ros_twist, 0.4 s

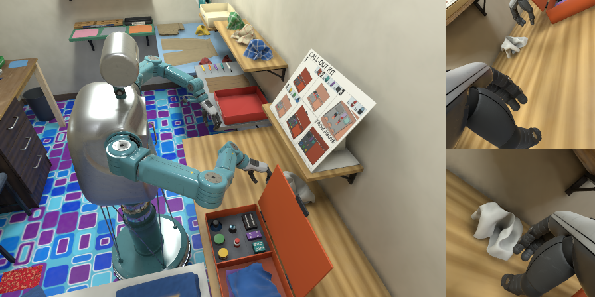R 581 -192 100, 20 -7 -98, 93 -32 21, 33, tips 15 23 124, 21 71 125, 4 71 125. L 438 205 128, 0 -13 -99, -64 76 -10, 40, tips 15 -20 124, 21 -74 125, 4 -74 125. Base. Camera 234 -949 1012, 17 73 -66, 97 -23 0

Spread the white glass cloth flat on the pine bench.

right_twist: {linear: {x: 0.102, y: -0.031, z: -0.063}, angular: {x: 0.02, y: 0.00, z: 0.24}}
right_gripper: {position: 0.033}
right_thumb: {thumb_x: 0.000, thumb_y: 0.000, thumb_z: 0.000}
right_index: {index_x: 0.000, index_y: 0.000, index_z: 0.000}
right_middle: {middle_x: 0.000, middle_y: 0.000, middle_z: 0.000}
left_twist: {linear: {x: 0.000, y: 0.000, z: 0.000}, angular: {x: 0.00, y: 0.00, z: 0.00}}
left_gripper: {position: 0.040}
left_thumb: {thumb_x: 0.000, thumb_y: 0.000, thumb_z: 0.000}
left_index: {index_x: 0.000, index_y: 0.000, index_z: 0.000}
left_middle: {middle_x: 0.000, middle_y: 0.000, middle_z: 0.000}
cmd_vel: {linear: {x: 0.000, y: 0.000}, angular: {z: 0.000}}
